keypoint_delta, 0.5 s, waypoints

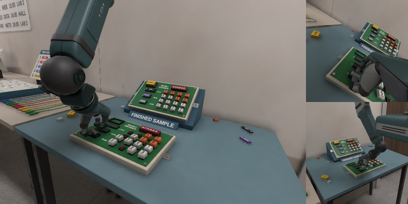R -173 243 430, -21 97 12, 50 0 86, 5, tips 18 30 107, 19 57 109, 7 45 63. Base. Camera 272, 2 29 96, 100 -5 0

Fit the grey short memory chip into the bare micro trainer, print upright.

R502507500502499506497499497t500503497i501494496m500500501 B500500500
